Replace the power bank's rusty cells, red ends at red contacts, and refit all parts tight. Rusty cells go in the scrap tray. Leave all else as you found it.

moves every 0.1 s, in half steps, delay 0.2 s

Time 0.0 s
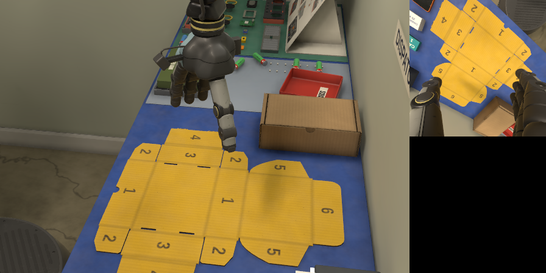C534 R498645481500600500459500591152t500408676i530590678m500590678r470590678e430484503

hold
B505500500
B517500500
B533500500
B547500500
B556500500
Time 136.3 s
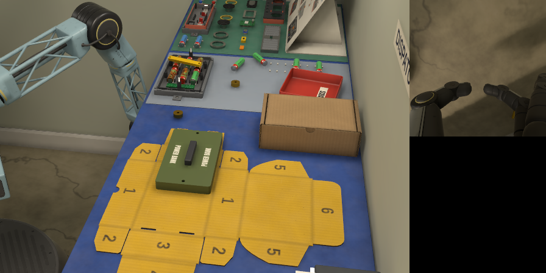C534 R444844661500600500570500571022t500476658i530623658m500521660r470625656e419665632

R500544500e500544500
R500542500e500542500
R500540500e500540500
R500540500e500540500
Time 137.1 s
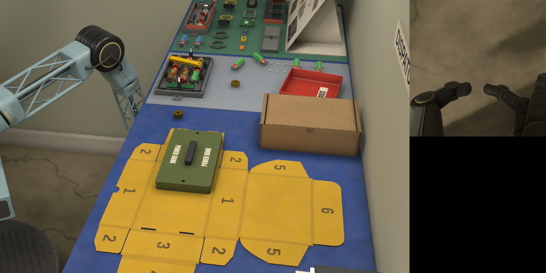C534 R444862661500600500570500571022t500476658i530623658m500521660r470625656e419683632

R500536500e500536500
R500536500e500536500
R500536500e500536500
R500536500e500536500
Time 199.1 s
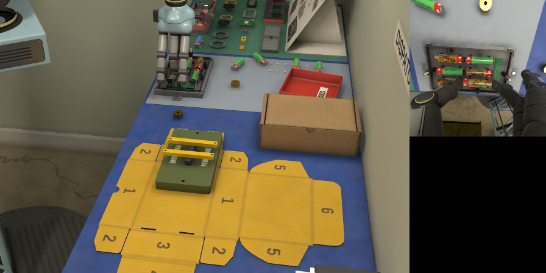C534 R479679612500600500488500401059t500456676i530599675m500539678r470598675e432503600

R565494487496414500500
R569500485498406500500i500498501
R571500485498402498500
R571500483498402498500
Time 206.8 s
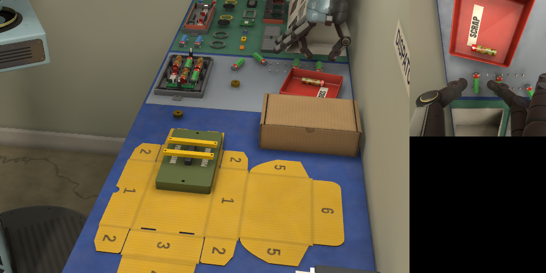C534 R582681623499600500401499517036t500469676i530625657m500528678r470624658e491578561

Rt500502500i500500499m500498500r500501499
Rt500505500i500501499m500496500
Rm500498501
Rt500501500m500499500
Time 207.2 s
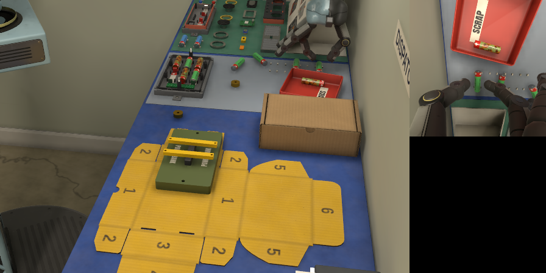C534 R582682623500600500401500516028t500472675i530624657m500524677r470621660e491578561

Rt500505499i500496504m500492498r500500499
Rt500502500i500499500m500499500r500502498
Rt500504499i500498501m500495499r500502498
Rt500500501i500501499m500503502r500503497
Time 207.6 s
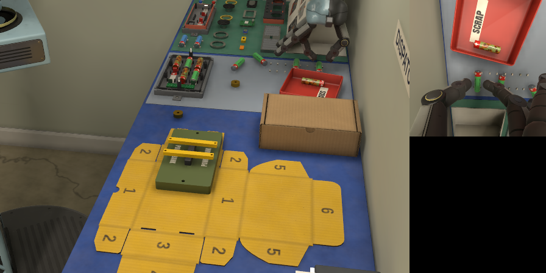C534 R582682623500600500401500516020t500476675i530624658m500519677r470620661e491578561

Ri500505496m500503501r500505496
Ri500505496
Ri500503497r500503497
R500512502i500501499r500504496
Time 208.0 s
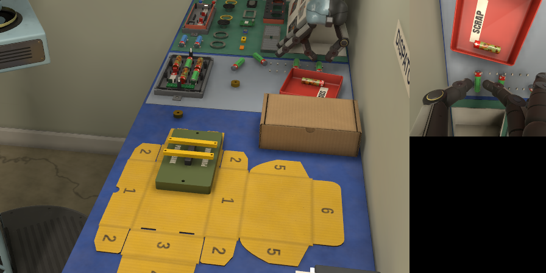C534 R582682623500600500401500516022t500476676i530624658m500522678r470621660e491578561

R502530502500498500500
R502542502i500503497r500503497
R502540500r500503497
R500532500
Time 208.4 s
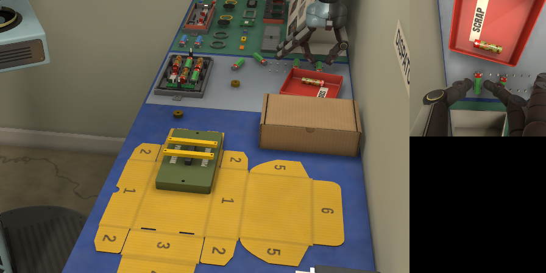C534 R582687624500600500401500515023t500476676i530623659m500522678r470621660e492581562

R500526500r500503497
R500516500
Rr500503497
Rr500503497
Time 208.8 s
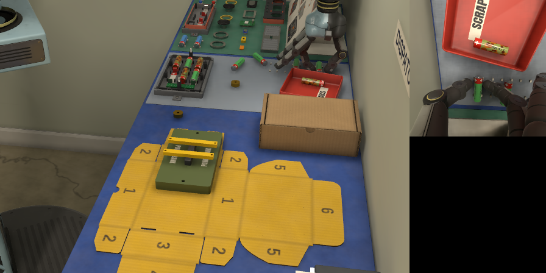C534 R583692624500600500401500515023t500476676i530622659m500522678r470619662e492584563

Rr500506494
hold
hold
R500502502t500499499
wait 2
R500502500
hold
Rt500499500i500502498
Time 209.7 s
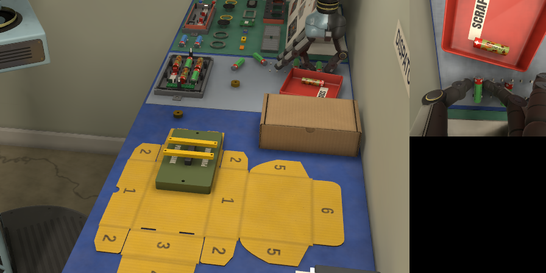C534 R582693624500600500401500515023t500475675i530622659m500522678r470619662e492584563

R500502500t500504499i500501499m500493498r500505496
Rt500510497i500498501m500484494r500501499
Rt500516494i500495504m500475489r500497502
Rt500516494i500493505m500476489r500493505
Rt500514495i500494504m500477490r500494505
R502498500500498500500i500496503r500497502
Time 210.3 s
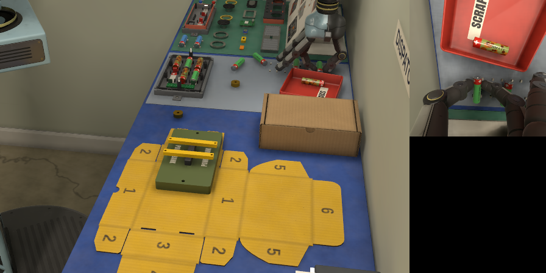C534 R582693624500600500401500515012t500481674i530615665m500516675r470615665e492584563

Rm500476490r500499501
Ri500501499
Rr500497502
hold
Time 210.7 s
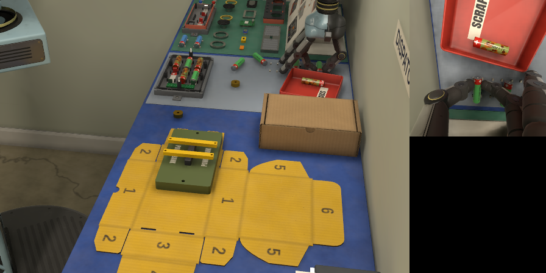C534 R582693624500600500401500514011t500481674i530608670m500516676r470610669e492584563

Ri500497502r500499501
R502488500i500495503r500499501
R502474500
R502450498500502500500i500498501r500500499
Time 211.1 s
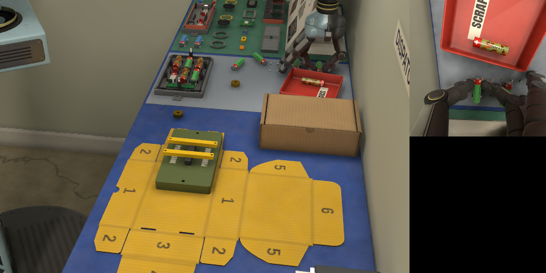C534 R582693624500600500401500514011t500481674i530607671m500515676r470608670e492584563

R498432498t500515494i500498501m500476489r500501499e492464490
R486430499500512500500r500500499e489454480
R470440497500526500500i500498501r500495503
R448462494500544500500
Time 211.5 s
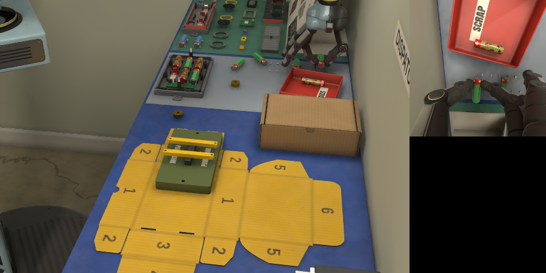C534 R582683624500600500401500516011t500481674i530603673m500515676r470607671e491577561

R430482495502558500500i500498501r500493504
R418496494502568500500r500496502
R414498492500572502500
R412498494500572502500e469430483
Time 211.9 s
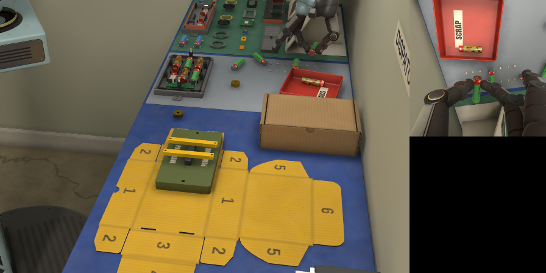C534 R571676623501600500412501547011t500481674i530601674m500515676r470601674e486562554

R410500494500574502500i500499500r500498501
R406500492502578502500
R404498494502580502500i500498501
R402498494502580502500i500497501
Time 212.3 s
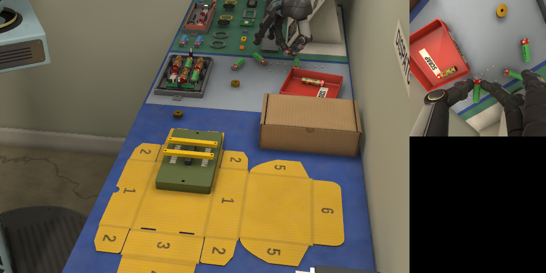C534 R553676621501600500446501584011t500481674i530599675m500515676r470599675e479547552

R402498492500582502500e457428518
R400500492500584502500
R398500493500586502500i500498501r500499500
R396500493502586502500
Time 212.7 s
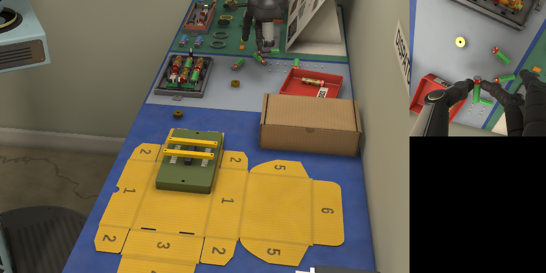C534 R534676620501600500500500600011t500481674i530596676m500515676r470598676e470531556

R394498493500588502500
R391498491500590502500r500498501
R390498493500592502500
R388500493500594502500
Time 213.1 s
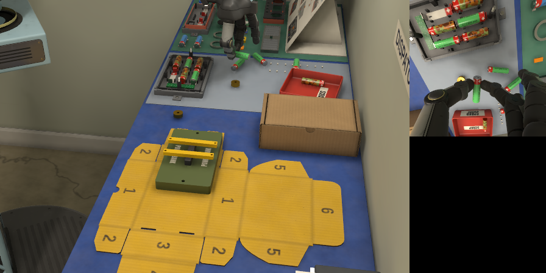C534 R513676618501600500557500582011t500481674i530595676m500515676r470597676e458517566

R383500491500596502500
R383500491500596502500
R396504493500586502500e444464547
R416512494500570502500
